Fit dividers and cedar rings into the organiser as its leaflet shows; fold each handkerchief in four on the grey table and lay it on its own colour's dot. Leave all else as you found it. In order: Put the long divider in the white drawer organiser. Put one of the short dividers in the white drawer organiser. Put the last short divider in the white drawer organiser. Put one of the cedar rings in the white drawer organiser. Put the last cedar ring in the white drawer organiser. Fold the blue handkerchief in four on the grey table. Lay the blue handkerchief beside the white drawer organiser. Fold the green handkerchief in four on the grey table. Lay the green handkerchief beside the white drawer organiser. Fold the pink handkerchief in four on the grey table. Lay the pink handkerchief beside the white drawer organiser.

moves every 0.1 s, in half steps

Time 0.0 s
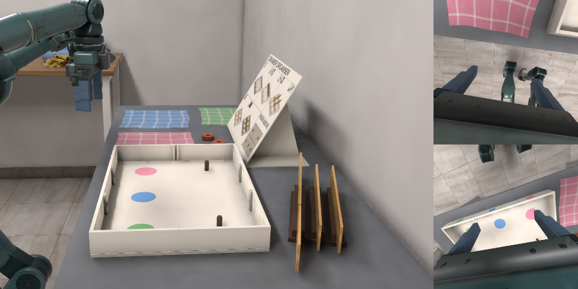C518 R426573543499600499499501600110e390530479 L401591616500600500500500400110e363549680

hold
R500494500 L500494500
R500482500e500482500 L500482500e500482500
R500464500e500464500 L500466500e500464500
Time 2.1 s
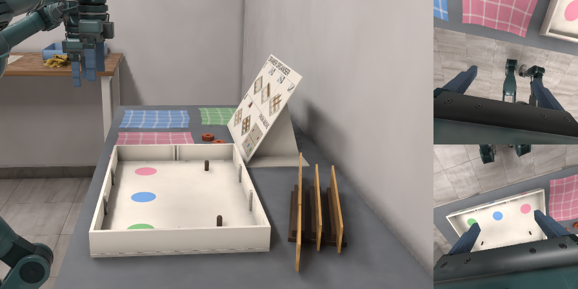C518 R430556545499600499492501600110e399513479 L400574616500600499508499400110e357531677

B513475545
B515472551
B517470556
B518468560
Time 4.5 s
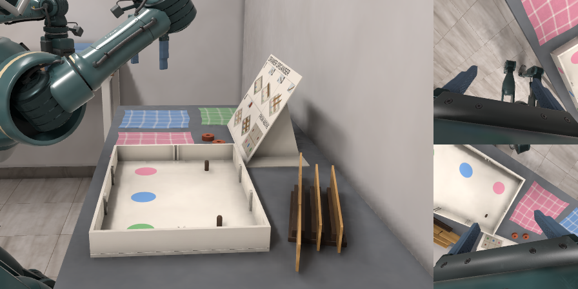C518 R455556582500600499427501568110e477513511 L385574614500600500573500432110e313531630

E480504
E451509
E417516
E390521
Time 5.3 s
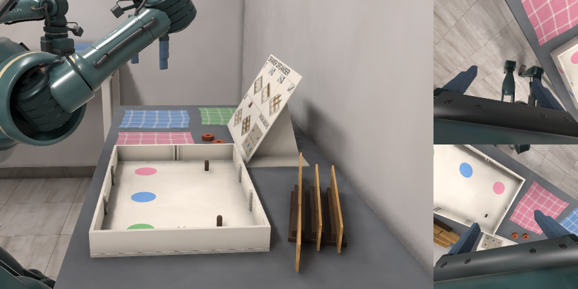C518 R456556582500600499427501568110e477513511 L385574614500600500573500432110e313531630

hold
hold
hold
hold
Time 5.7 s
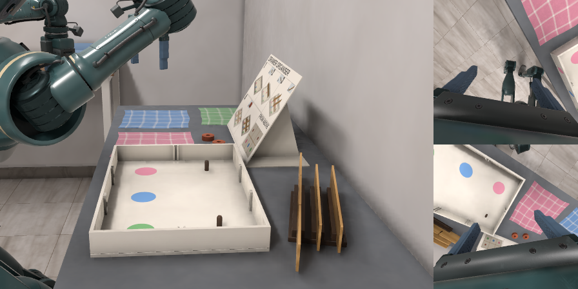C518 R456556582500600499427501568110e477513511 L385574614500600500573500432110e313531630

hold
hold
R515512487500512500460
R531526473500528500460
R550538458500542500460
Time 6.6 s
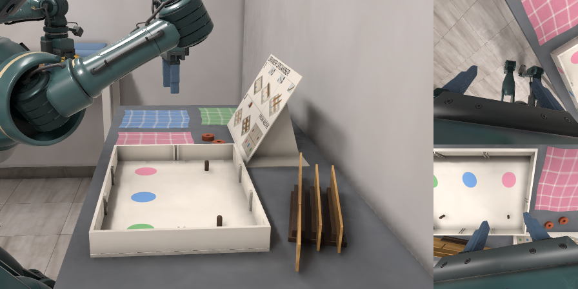C518 R473570566500600499472501596065e487518493 L385574614500600500573499432110e313531630

R571556437500562500500
R571556437500562500500
R573556439500562500500
R573558439500562500500
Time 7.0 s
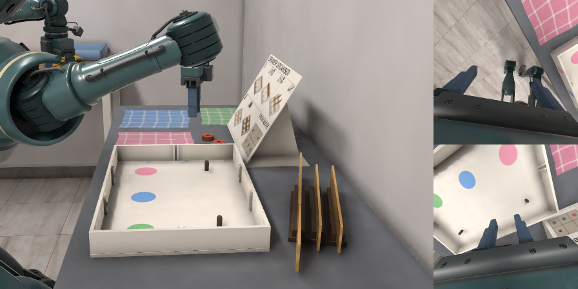C518 R489582553499600500519500598034e491525478 L385574614500600500573499432110e313531630

R573558437500562500500e507532442
R573554437500562500500e502528444
R575548439500562498500e500528450
R579544441500562500500
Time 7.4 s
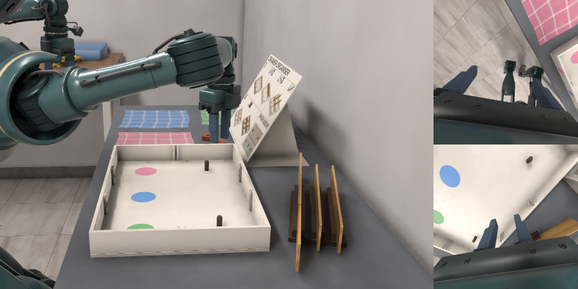C518 R505595539500600500562500578034e492533465 L385574614500600500573499432110e313531630

R581538443500560500500e502540464
R585532444500560498500
R589528444500562500500
R590520448500562500500
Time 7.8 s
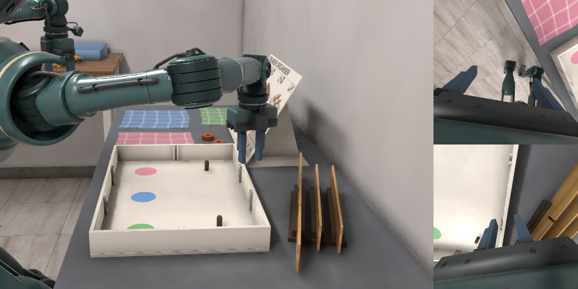C518 R524602526499600500591500541034e492540459 L385574614500600500573499432110e313531630

R592516450500560500500
R592514450500558498500
R584512456500554498500
R566508467500542500500
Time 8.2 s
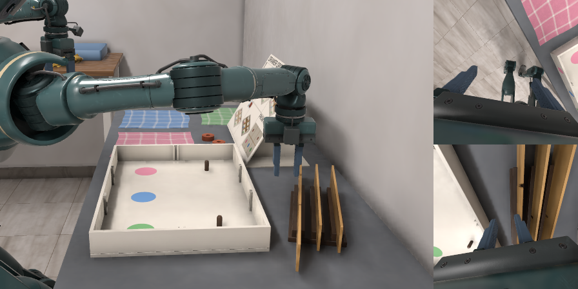C518 R544606515500600500600500497034e493542460 L386574614500600500573500432110e313531630

R543504480500528500500
R522502491
R506500498500502498500e500492504
hold
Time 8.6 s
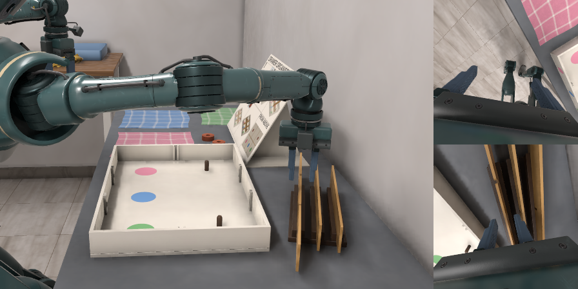C518 R550606513500600500599500484034e494542463 L386574614500600500573500432110e313531630

R500498500
R500502500
R500516500498500500500
R500532500
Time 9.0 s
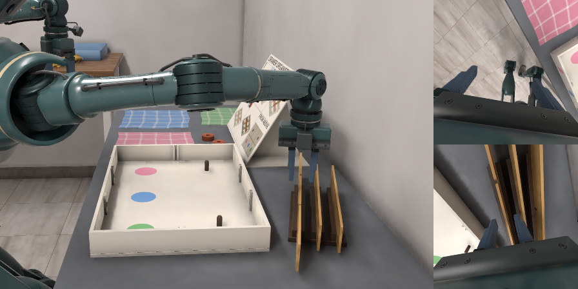C518 R549607513500600500599500484034e494542463 L385574614500600500573500432110e313531630

R502542500
R500544500e504526500
R500540500
R500532498
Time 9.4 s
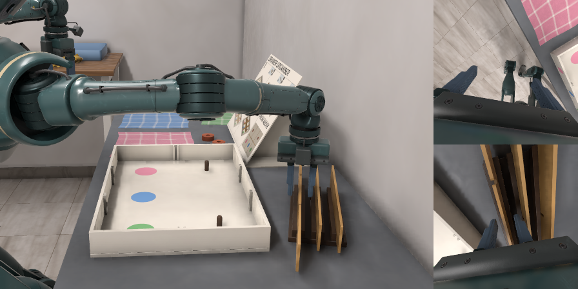C518 R550617512500600499599500484034e495547464 L386574614500600500573500432110e313531630

R500516500
hold
R500500500
hold
R500500500500500500466
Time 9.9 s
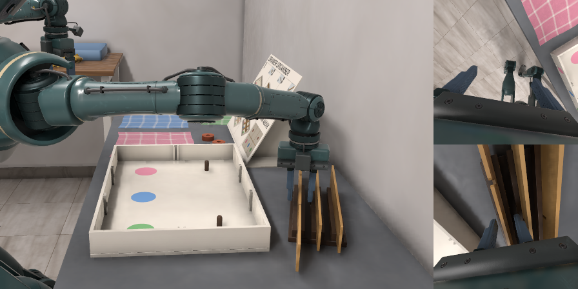C518 R550619512500600500599500484034e495547464 L385574614500600500573500432110e313531630

hold
hold
hold
hold
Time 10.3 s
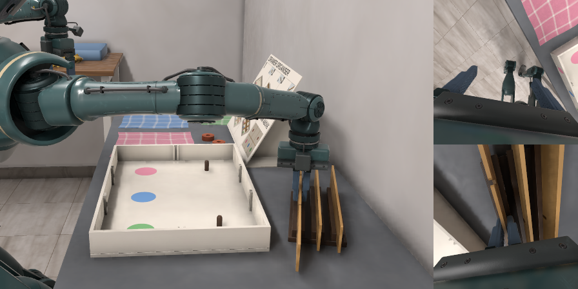C518 R550619512500600500599500484005e495547464 L385574614500600500573500432110e313531630

hold
hold
hold
R500480500
R500456500
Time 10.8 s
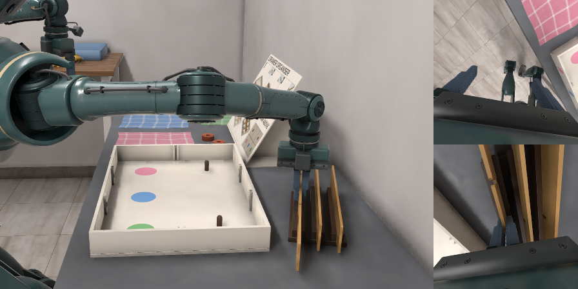C518 R550617512500600499599500484005e495547463 L386574614500600500573500432110e313531630

R498432500
R492422500
R472426499
R446440496
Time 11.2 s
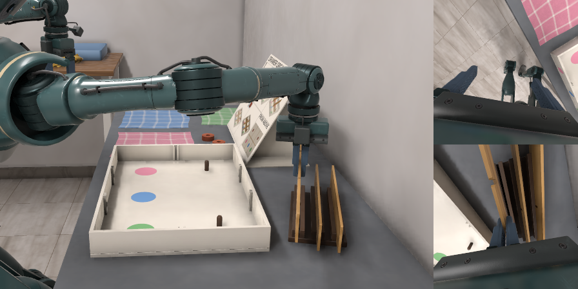C518 R547602512500600500599500484005e493543460 L386574614500600500573500432110e313531630

R422468493
R406492494
R398502504
R397502514500498502500
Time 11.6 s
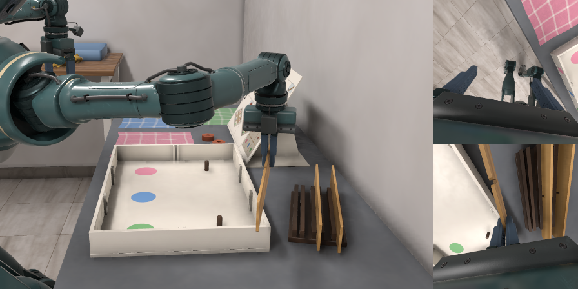C518 R527598512501600500599499484005e489545447 L386574614500600500573500432110e313531630

R401502526500492502500e491500482
R402502536502484502500
R406504544502482502500
R408504550502484502500
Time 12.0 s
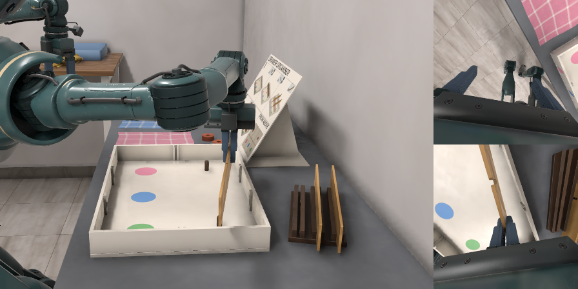C518 R506598519501600500600499494005e488544446 L385574614500600500573500432110e313531630

R410502552502484502500
R410502552502484502500e512472539
R412504550502484500500e514472549
R422506545502486500500e512474549
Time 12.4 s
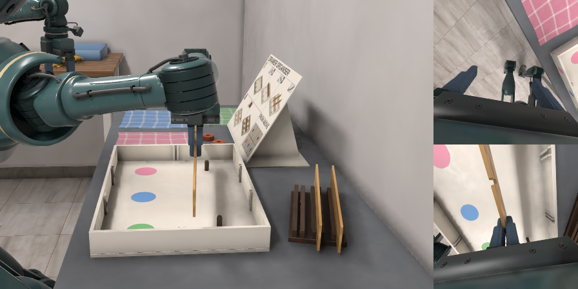C518 R487599530501600502600499505005e491540454 L385574614500600500573500432110e313531630

R447518532502490502500e510488536
R471524517
R488516505
hold
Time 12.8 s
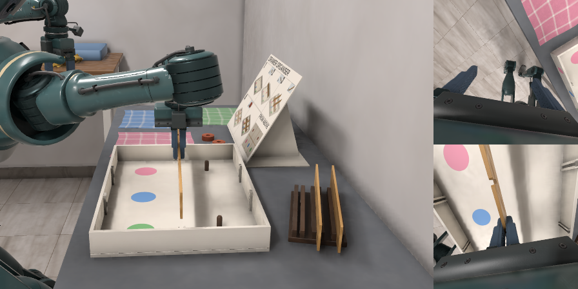C518 R478603534500600502600500510005e492538460 L386574614500600500573500432110e313531630

hold
R502500500
hold
hold
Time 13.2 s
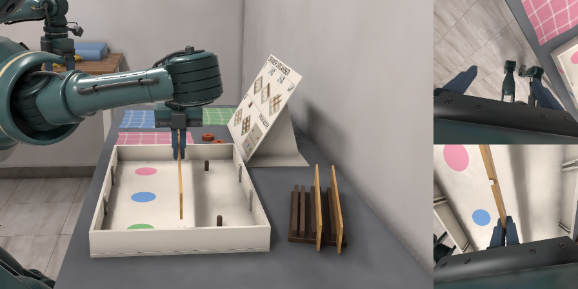C518 R479603534500600502600500510005e492538460 L386574614500600500573500432110e313531630

R498506496498498500500
R496512492
R496514494
R498512498
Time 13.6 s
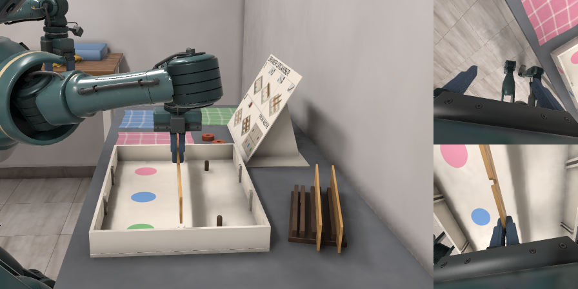C518 R478605533500600502599500511005e492539459 L385574614500600500573500432110e313531630

R500512500
R502512500
R500508496
R500508492
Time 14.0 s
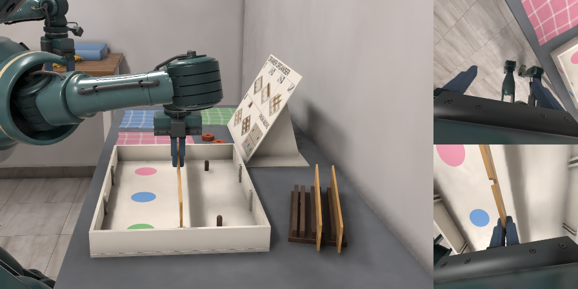C518 R478607533500600502599500511005e493540459 L386574614500600500573500432110e313531630

R500514494498500500500
R500522498496500500500
R500526500
R502530500500500500500
